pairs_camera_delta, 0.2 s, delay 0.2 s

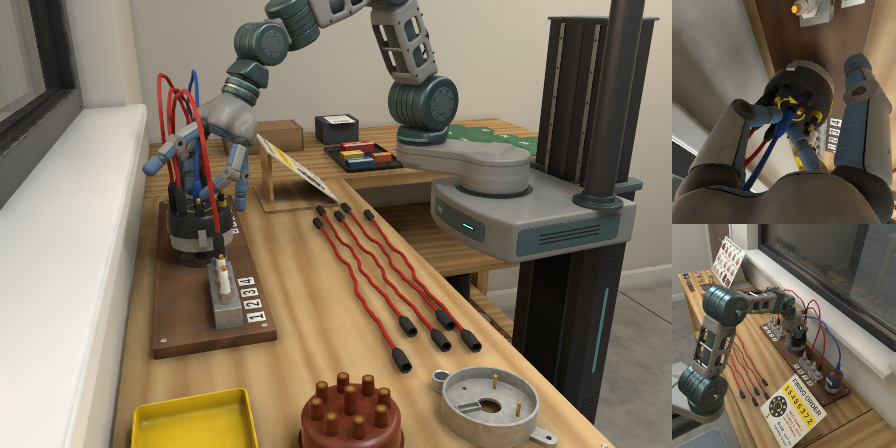R -225 -58 946, -39 92 -3, 76 30 -57, 16, tips 0 -16 156, 102 0 153, 0 19 157, -102 0 153. Base. Camera 1283, -2 -93 -36

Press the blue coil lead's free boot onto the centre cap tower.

position x=+7 y=-15 z=+0 rotation rx=+3.3 ry=+0.8 rz=-2.4 grip=+2 thumb thumb_x=+0 thumb_y=+0 thumb_z=+0 index index_x=+4 index_y=+0 index_z=-3 middle middle_x=+0 middle_y=+2 middle_z=+0 ring ring_x=-5 ring_y=+0 ring_z=-3 | base forward=+0 left=+0 turn_left=+0.0
